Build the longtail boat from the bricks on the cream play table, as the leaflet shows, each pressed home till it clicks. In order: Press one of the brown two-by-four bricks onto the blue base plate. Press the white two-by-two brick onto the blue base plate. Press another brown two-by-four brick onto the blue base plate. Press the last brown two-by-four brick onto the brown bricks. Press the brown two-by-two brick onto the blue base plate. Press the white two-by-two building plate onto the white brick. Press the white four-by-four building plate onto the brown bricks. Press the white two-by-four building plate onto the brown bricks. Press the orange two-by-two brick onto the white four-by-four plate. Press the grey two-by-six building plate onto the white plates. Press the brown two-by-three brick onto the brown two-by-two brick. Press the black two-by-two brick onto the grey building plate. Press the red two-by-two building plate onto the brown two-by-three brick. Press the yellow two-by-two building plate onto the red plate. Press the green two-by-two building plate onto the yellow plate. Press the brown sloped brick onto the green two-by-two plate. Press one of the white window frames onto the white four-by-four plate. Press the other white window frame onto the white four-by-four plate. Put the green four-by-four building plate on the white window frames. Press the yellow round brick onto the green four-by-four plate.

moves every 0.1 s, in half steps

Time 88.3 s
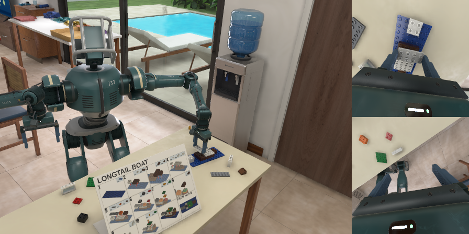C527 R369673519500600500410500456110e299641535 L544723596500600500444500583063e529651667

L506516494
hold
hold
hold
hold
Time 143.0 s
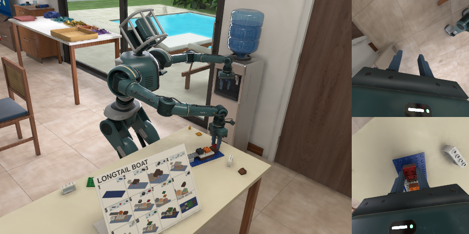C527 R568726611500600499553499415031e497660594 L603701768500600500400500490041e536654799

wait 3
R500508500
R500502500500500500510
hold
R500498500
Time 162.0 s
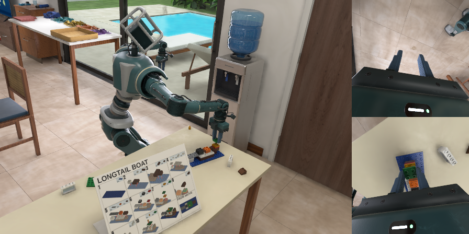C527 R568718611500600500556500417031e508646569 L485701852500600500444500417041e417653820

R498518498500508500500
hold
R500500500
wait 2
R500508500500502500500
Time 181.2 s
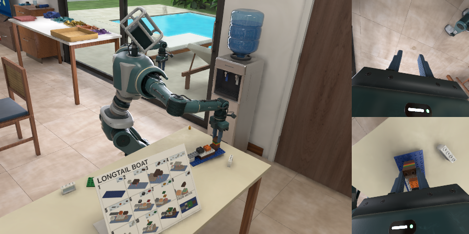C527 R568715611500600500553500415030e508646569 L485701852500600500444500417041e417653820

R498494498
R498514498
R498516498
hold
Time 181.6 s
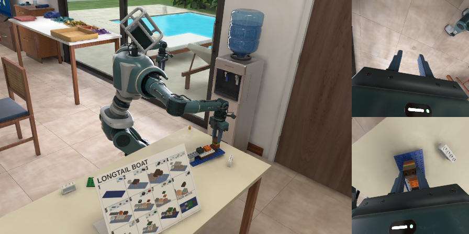C527 R568716611499600500553500415030e508646569 L485701852500600500444500417041e417653820

R500502500
hold
hold
hold
R500504500504500494500
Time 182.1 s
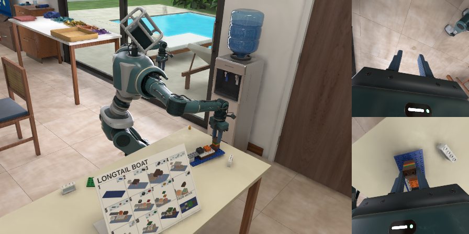C527 R568716611500600500553500415030e508646569 L485701852500600500444500417041e417653820

R500506500506500490500
R500500500506500492500
R500492500504500496500
hold
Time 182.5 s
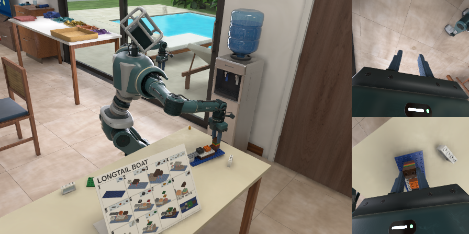C527 R568716611505600503553500415030e505645568 L485701852500600500444500417041e417653820

hold
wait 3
R502500502
hold
R502500502
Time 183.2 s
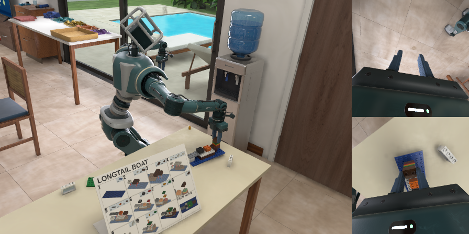C527 R568716611505600503553500415030e505645568 L485701852500600500444500417041e417653820

hold
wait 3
R500500502
R502500502
hold
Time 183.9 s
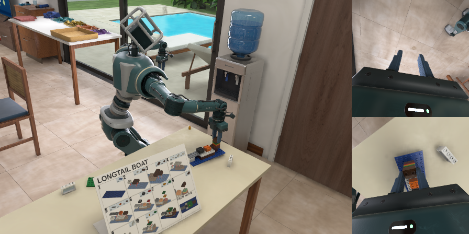C527 R568716611505600503553500415030e505645568 L485701852500600500444500417041e417653820

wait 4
R500500502
R502500502
R502500502
hold
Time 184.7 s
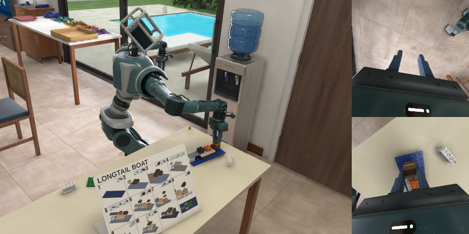C527 R569716611505600503553500415030e506645568 L485701852500600500444500417041e417653820

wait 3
R500508500
R500516500
R500514500
hold
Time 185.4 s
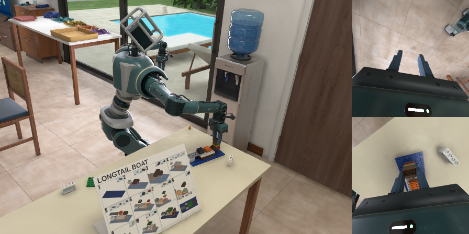C527 R569719612505600503553500415030e506645569 L485701852500600500444500417041e417653820

R500500500500498498500
hold
hold
hold
R500502500
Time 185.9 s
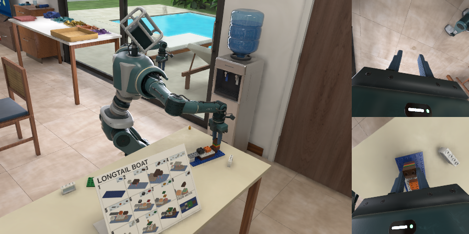C527 R569719612505600503553500415030e506645568 L485701852500600500444500417041e417653820

R500504500
R500504500
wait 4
R500504500
R500506500
R500508500
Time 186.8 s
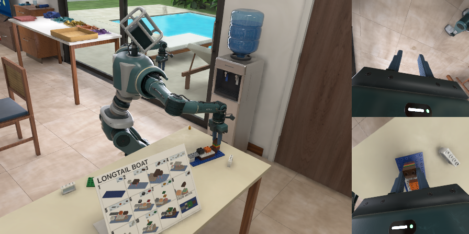C527 R569719612506600503553500415030e506645569 L485701852500600500444500417041e417653820

hold
R498506498
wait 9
R498502498
R498500500498500502511
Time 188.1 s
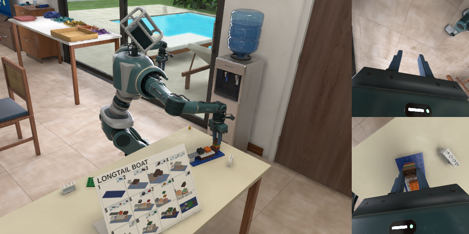C527 R569719612506600504553500415030e506645569 L485701852500600500444500417041e417653820

hold
hold
hold
hold
hold
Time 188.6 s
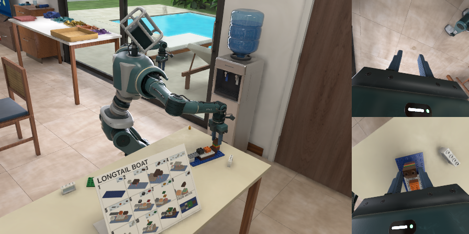C527 R569719612505600503553499416041e506645569 L485701852500600500444500417041e417653820

R500488500
R500476500
R500470500
R502472500500500502500
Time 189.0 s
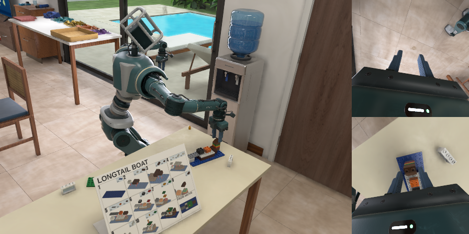C527 R569715612505600503553499415041e506645568 L485701852500600500444500417041e417653820

R508484504498500506500
R512494510494500510500
R508500508
hold
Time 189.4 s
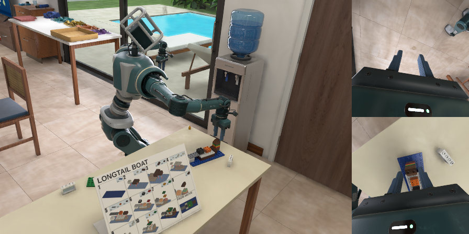C527 R571713613500600500553500415041e510646570 L485701852500600500444500417041e417653820

hold
R500500500500500500471
hold
hold
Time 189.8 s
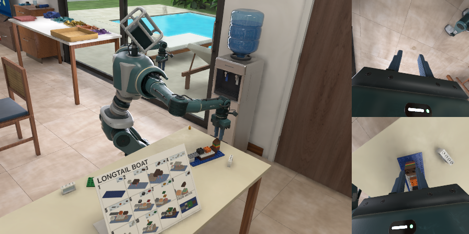C527 R571713613500600500553500415023e510646570 L485701852500600500444500417041e417653820

hold
hold
hold
R500502500
R500510500
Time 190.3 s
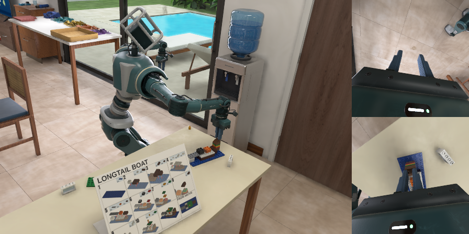C527 R571713613500600500553500415012e510646570 L485701852500600500444500417041e417653820

R500518500
R500522500
R500522500
R498522498
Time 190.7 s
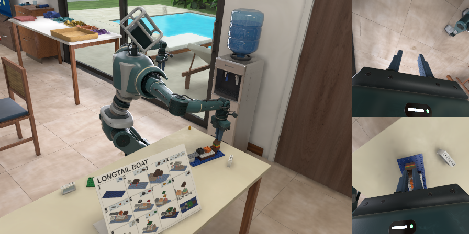C527 R571715613501600500553500415012e510647570 L485701852500600500444500417041e417653820

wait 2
R496518496
R496510496
R496500496
R496490498
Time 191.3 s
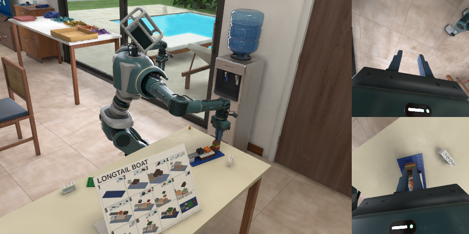C527 R571715613500600500553500415012e510647570 L485701852500600500444500417041e417653820

R498482500
R500486500
hold
hold
hold
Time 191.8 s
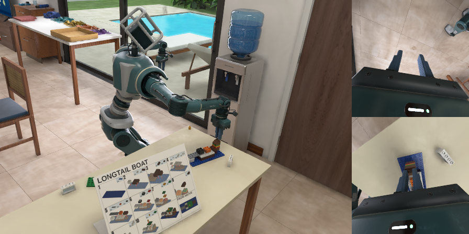C527 R570713613500600500553500415012e510646570 L485701852500600500444500417041e417653820

hold
R504488496500504500540
R506478490500512500540
R513484478500524500540
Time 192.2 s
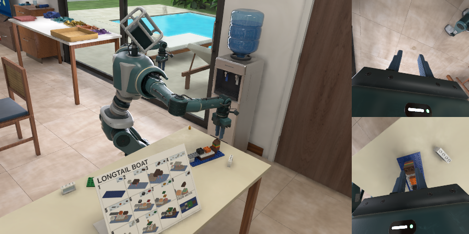C527 R571710611500600500548500412029e509646570 L485701852500600500444500417041e417653820

R521496463500536500540
R528504451500548500540
R532504445500556500540
R534504443500558500534
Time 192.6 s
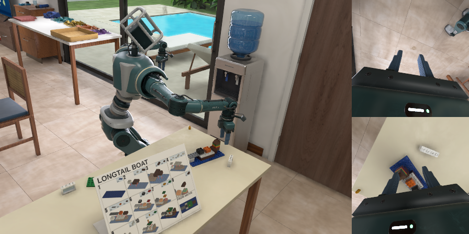C527 R578711601500600500514500401065e510646570 L485701852500600500444500417041e417653820

R532506443500556500500
R532508445500554500500
R530510447500552500500
R525528459498542500500
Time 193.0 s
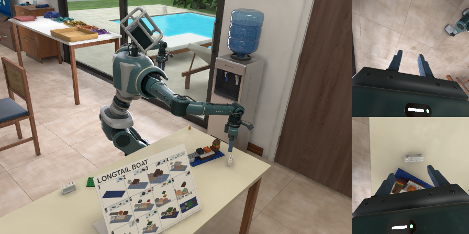C527 R584713589500600501474501403086e512647571 L485701852500600500444500417041e417653820

R517546469498530500500
R509554484500516498500
R504546494500506498500
R500528498
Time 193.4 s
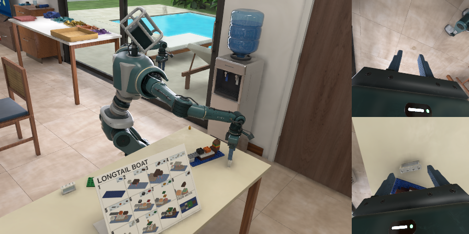C527 R586723586500600500464500407086e515649573 L485701852500600500444500417041e417653820

hold
R500500500
R500500500
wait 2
R498520500
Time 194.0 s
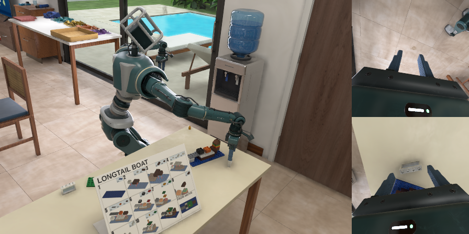C527 R586724586500600500464500407086e515649573 L485701852500600500444500417041e417653820

R498542500
R498550500
R500546500
R500528500
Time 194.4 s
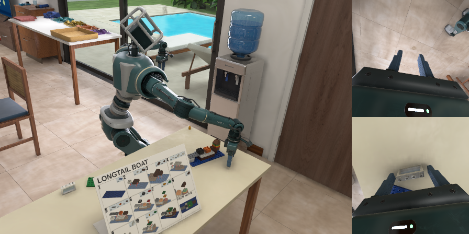C527 R586733586500600500464500407086e517651574 L485701852500600500444500417041e417653820

hold
hold
R500498500500500500460
R500500500500500500460
R500500500500500500460
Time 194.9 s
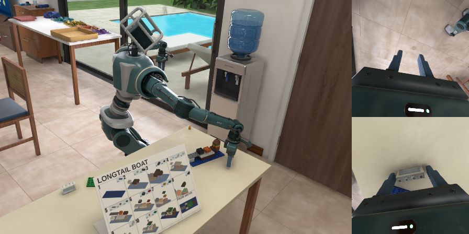C527 R586734586500600500464500407076e517651574 L485701852500600500444500417041e417653820

R500500500500500500468
hold
hold
hold
hold
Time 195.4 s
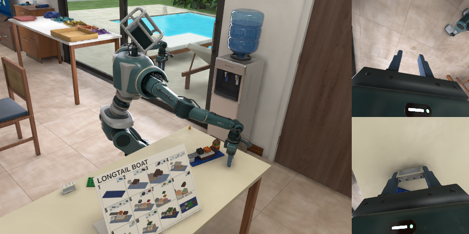C527 R586734586500600500464500407063e517651574 L485701852500600500444500417041e417653820

R500476500
R500448500
R500418500
R500404502
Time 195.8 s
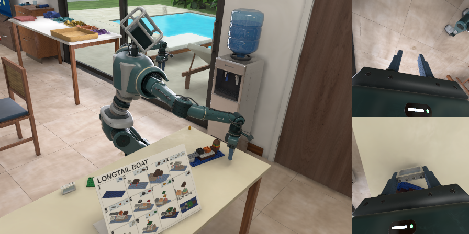C527 R586721586501600500464500407063e514649573 L485701852500600500444500417041e417653820

R496410504500496502500
R488428510500488502500
R473458521500472500500
R459482531500456500500
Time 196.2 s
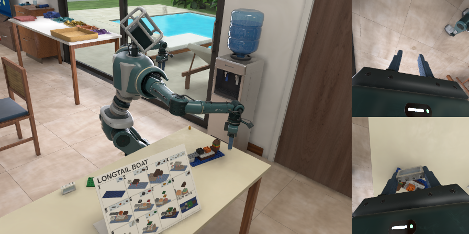C527 R582708589501600500478500402063e510646570 L485701852500600500444500417041e417653820

R447492540500446500500
R441496546500440500500
R439496546500438502500
R441496544500438502500e470492489
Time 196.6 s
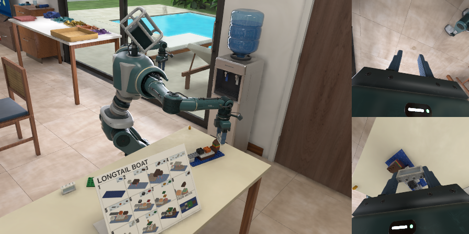C527 R569707599500600499523499403063e503642567 L485701852500600500444500417041e417653820

R447496542502444502500e470496489
R453500538502452502500
R467510525500468502500
R482520513500480500500
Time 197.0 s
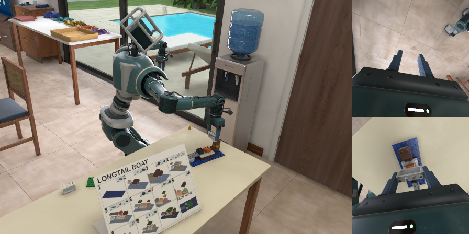C527 R561708606500600500551500414063e498641566 L485701852500600500444500417041e417653820

R494516504
R498506502
R500500500500500500500
R500500500
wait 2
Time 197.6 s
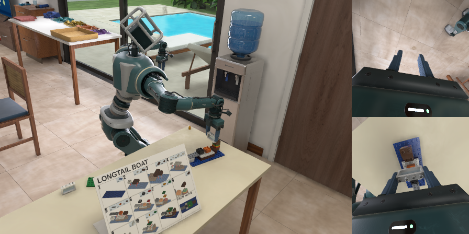C527 R560709606500600500553500415063e498641566 L485701852500600500444500417041e417653820

R500516502
R502532502
R502538500
R500538500
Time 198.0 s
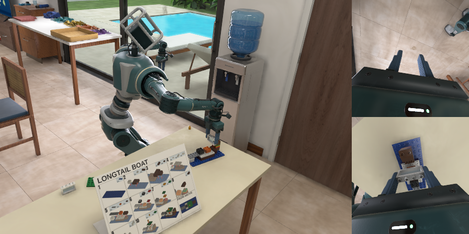C527 R560714606500600500553500415063e499642566 L485701852500600500444500417041e417653820

R500540500
R500536500
R498522498
hold
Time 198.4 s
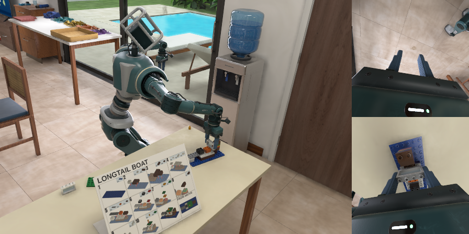C527 R560722606500600500553500415063e501642567 L485701852500600500444500417041e417653820

R498500498
R498502500
R498508500
R500512500
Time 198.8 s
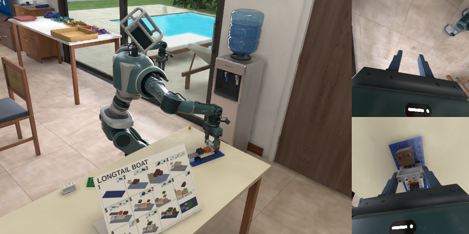C527 R560722606500600500553500415063e501642567 L485701852500600500444500417041e417653820

R500514498
R500514498
R500508500
hold
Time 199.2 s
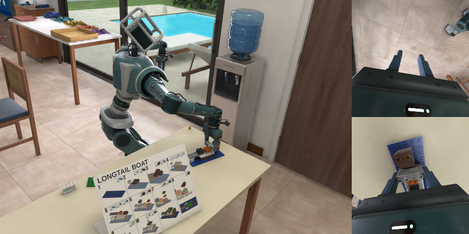C527 R560725606500600500553500415063e502642567 L485701852500600500444500417041e417653820

hold
hold
hold
R500502502
hold
hold
R500500502
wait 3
R500506500
R500510500
